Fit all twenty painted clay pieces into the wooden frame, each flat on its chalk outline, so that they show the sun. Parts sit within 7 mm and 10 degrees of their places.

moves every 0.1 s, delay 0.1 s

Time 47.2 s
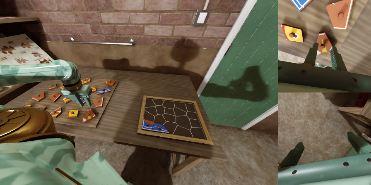C543 R617577233500600500453500588110e619539163 L422602334501600500600499493032e374532278 E537542

L457503493500519501500e495505469
L463504494500518500500
L474506496500515500500
L485507497500511501500
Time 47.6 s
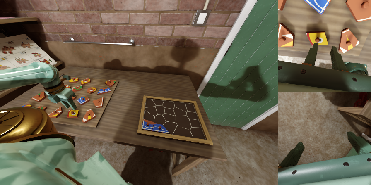C543 R617577233500600500453500588110e619540163 L404604332501600500594499467032e372534267 E537542

L493504499500506501500
hold
hold
hold
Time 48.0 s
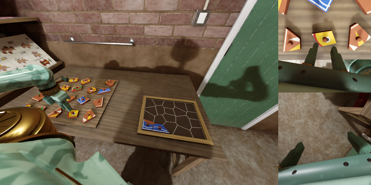C543 R617577233500600500453500588110e619540163 L402605331500600500591500460032e372535266 E537542

L501507503
L502515505
L502518505
L501518503
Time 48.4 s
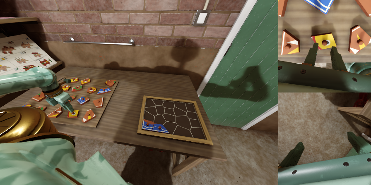C543 R617577233500600500453500588110e619540163 L402611333500600499591500460032e372537269 E537542

L500514501e499509501
L500510500e499507499
L500506499
L500503499
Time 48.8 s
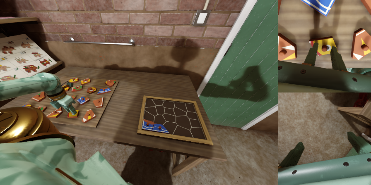C543 R617577233500600500453500588110e620540163 L402616333500600500591500460032e372539270 E537542

L500501500
hold
hold
L500500499500500500468
hold
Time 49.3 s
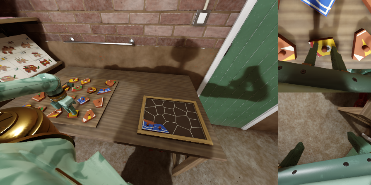C543 R617577233500600500453500588110e619540163 L402616333500600500591500460032e372539271 E537542

hold
hold
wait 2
L499493500
L500486500
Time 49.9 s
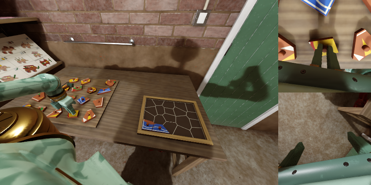C543 R617577233500600500453500588110e619540163 L402616333500600500591500460012e372539270 E537542

L506479500500496500500
L513475501500491500500
L523479503500486500500e501491509
L532485503500483500500e503494518
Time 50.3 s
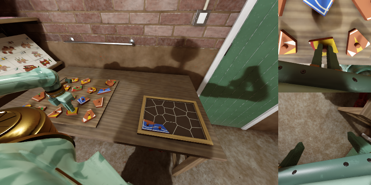C543 R617577233500600500453500588110e620540163 L406607334500600500595500468012e372535272 E537542

L537491504500481500500
L539496504500480499500
L539498504500480499500
L538499503500481500500
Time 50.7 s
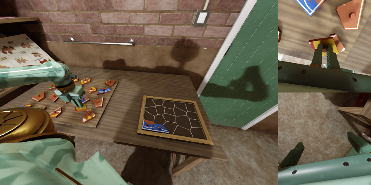C543 R617576233500600500453500588110e619539163 L422603335500600500600500497012e375532284 E537542

L538500503499481500500
L538500504499480499500
L539499504500480499500
L538499503500481500500
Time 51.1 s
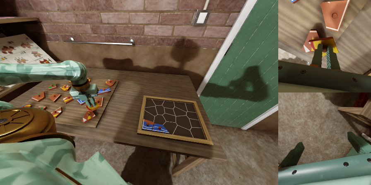C543 R617576233500600500453500588110e619539163 L439604336500600500597500526012e380534299 E537542

L538499501500481500500
L539500500500480500500
L539500500500480500500
L539499500500480500500
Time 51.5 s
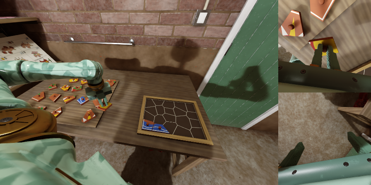C543 R617576233500600500453500588110e619539163 L456604337500600500585500552012e390541313 E537542

L538499500500480500500
L538499500500480499500e529514527
L539499500500480499500e532511526
L539499499500481500500e534510525
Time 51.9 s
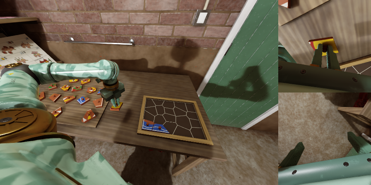C543 R617577233500600500453500588110e619539163 L473603337500600500566500575012e403548326 E537542

L538500499500481500500
L538500500500480500500
L538500500500480500500
L538499500500481500500
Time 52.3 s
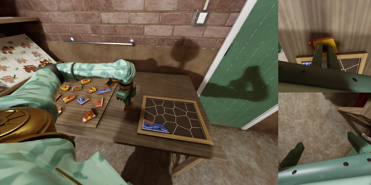C543 R617577233500600500453500588110e619540163 L490604337500600500541500591012e419551335 E537542

L539499499500481499500
L538499499501481499500
L538499500501480500500
L538499500500480500500
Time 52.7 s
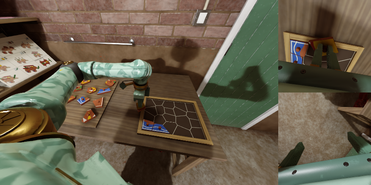C543 R617577233500600500453500588110e619540163 L507604336500600500513500599012e436552340 E537542

L539499500500481499500
L539499500500481499500
L538499500500481499500
L538500500500481499500
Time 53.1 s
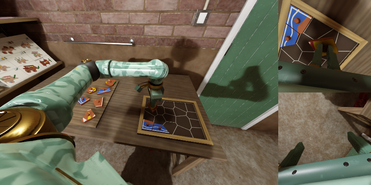C543 R617577233500600500453500588110e619540163 L524604336500600500484500599012e453550341 E537542

L538501500501480499500
L537503499501480500500
L533505500500481500500
L528508500500481499500
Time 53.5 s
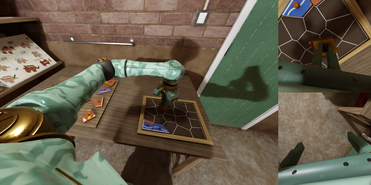C543 R617577233500600500453500588110e619540163 L540605336499600500456499590012e469549339 E537542

L520511500500481499500
L512512500500481499500
L506511500500484499500
L502508500500488499500
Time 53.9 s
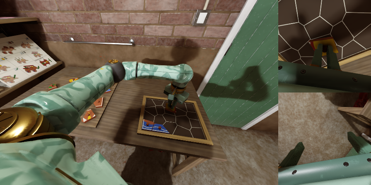C543 R617577233500600500453500588110e619540163 L548610336500600500432500574012e475551337 E537542

L500505500500494500500
hold
L499500499
hold
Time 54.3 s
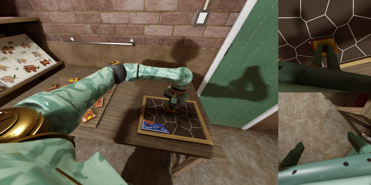C543 R617577233500600500453500588110e619540163 L549612336500600500427500568012e476551337 E537542

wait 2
L500500501
L500502502
L500503502
L499502502
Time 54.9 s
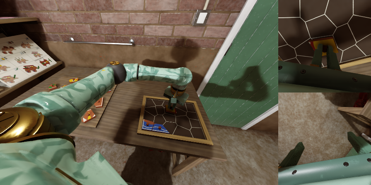C543 R617577233500600500453500588110e619540163 L549612336500600500427500568012e476552337 E537542

L499503502
L499504501
L500505500
L500505499
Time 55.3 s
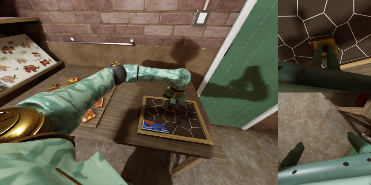C543 R617577233500600500453500588110e619540163 L548614337500600500427500568012e476553336 E537542

L499504499
L499503500
L500503500
L500503500500499500500
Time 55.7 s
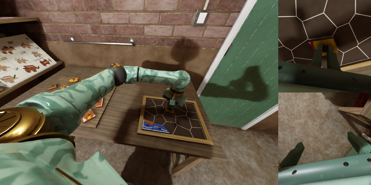C543 R617577233500600500453500588110e619540163 L548616337500600500427500568012e476554336 E537542

L500503500
L499502499
L499499500
hold
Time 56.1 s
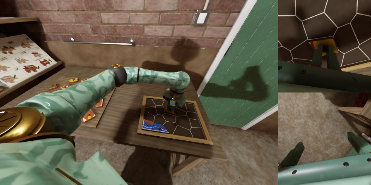C543 R617577233500600500453500588110e619540163 L549617337500600500426500568012e476554336 E537542

hold
L500499499
hold
hold
L499499500500500500520
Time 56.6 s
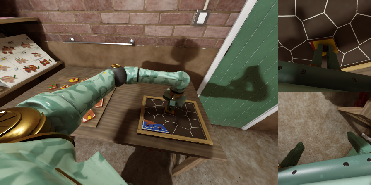C543 R617577233500600500453500588110e619540163 L549617337500600500426500568012e476554336 E537542

hold
hold
L500500499
L500498499
L500490499
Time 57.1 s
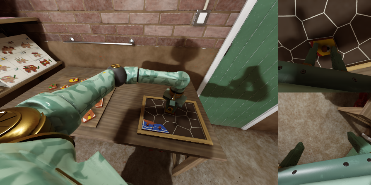C543 R617577233500600500453500588110e619540163 L549617337500600500426500568032e476554336 E537542

L497480500500501500500
L490471501500505500500
L480469502500509500500
L466475504500514500500
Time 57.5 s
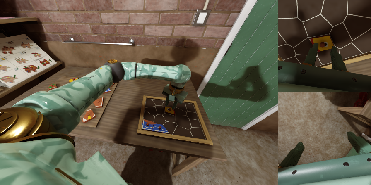C543 R617577233500600500453500588110e619540163 L544606338500600500431500573032e471548339 E537542

L455484506500517500500
L450493507500518500500
L448498507500519500500
L447500507500519501500
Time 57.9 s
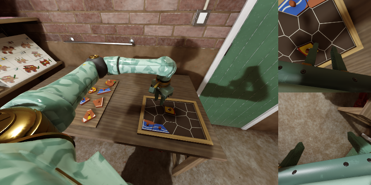C543 R617577233500600500453500588110e619540163 L524602341501600501453500588032e450547341 E537542

L447500507500519501500
L448500507499519501500
L447501507499519501500
L447501507500519500500
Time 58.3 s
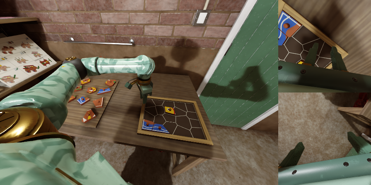C543 R617577233500600500453500588110e619540163 L502602344501600500479500598032e428548338 E537542

L447500507500519500500
L448500507500518501500
L449500507500518501500
L448500507500518501500
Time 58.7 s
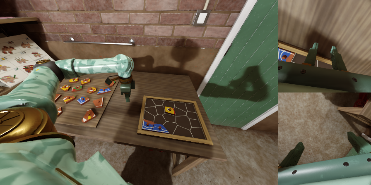C543 R617577233500600500453500588110e619540163 L479602348501600500507500600032e408547329 E537542

L448499507500518500500
L448499508501519500500
L449500508501519500500
L449501507500519501500
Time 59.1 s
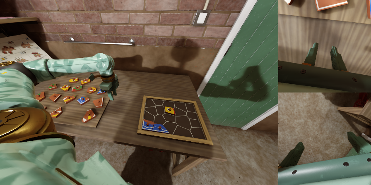C543 R617577233500600500453500588110e619540163 L457602352501600500534499594032e392542316 E537542

L450501507500519501500
L454502506500518500500
L462504505501517500500
L474506504501515501500
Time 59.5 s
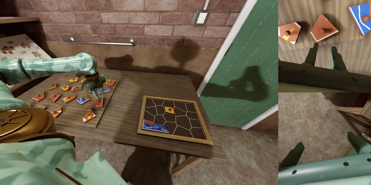C543 R617577233500600500453500588110e620540163 L437603355501600500558499581032e384538305 E537542

L485506502500511501500
L493503501500506500500
hold
hold
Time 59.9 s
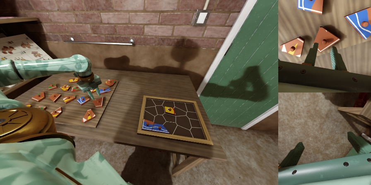C543 R617577233500600500453500588110e619540163 L433605355501600500567500575032e383537303 E537542

hold
L500500500
hold
L500505499
L500513499
L500518500
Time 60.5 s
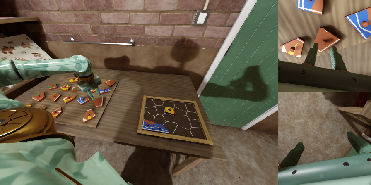C543 R617577233500600500453500588110e619540163 L433607355501600500567500575032e383538304 E537542

L500518500
L500516500
L500512500
L500507500
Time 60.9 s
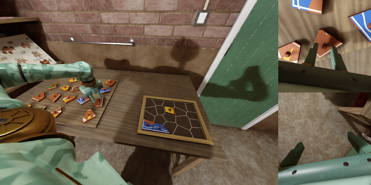C543 R617577233500600500453500588110e619540163 L433614355501600500566500575032e384538305 E537542

L500504500
hold
hold
L499500499500500500468
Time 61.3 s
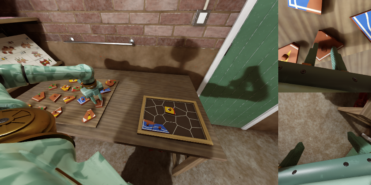C543 R617577233500600500453500588110e619540163 L434616355501600500567500575032e384539306 E537542

hold
hold
L500500500
hold
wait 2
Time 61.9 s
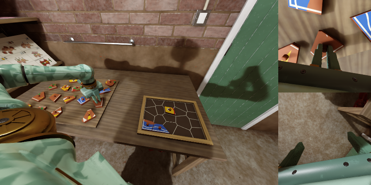C543 R617577233500600500453500588110e619540163 L433616355501600500567500575012e384539306 E537542

L500499500
L500496500
L500491500500499500500
L501485499500495500500
L503482499500491500500
L509481500500486500500
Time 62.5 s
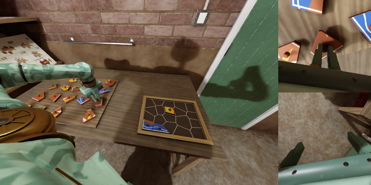C543 R617577233500600500453500588110e619540163 L434612355500600500563500578012e384538305 E537542

L514482500500483500500
L519486499500481500500
L522490499500481500500
L523494500499481500500
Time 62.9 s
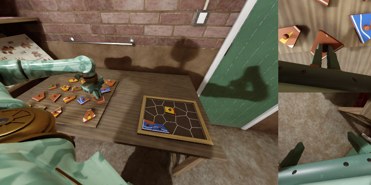C543 R617577233500600500453500588110e619540163 L440605355500600501540499592012e386539308 E537542

L523496500499481500500
L523498500500481500500
L524499499500481500500
L524499499500480499500
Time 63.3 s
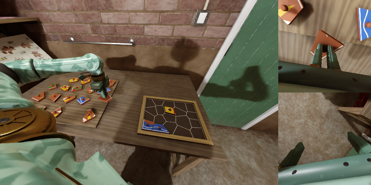C543 R617577233500600500453500588110e619540163 L451604355500600500513500599012e391542315 E537542

L524499500500480499500
L524499500500481500500
L524499500500481500500
L524500499500481500500e515504514
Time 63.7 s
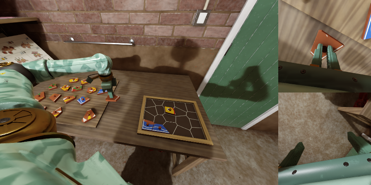C543 R617577233500600500453500588110e619540163 L461604355500600500483500599012e397546321 E537542

L524500499500481500500e518502515
L524499500500481500500
L524499500500480499500
L524499500500480499500
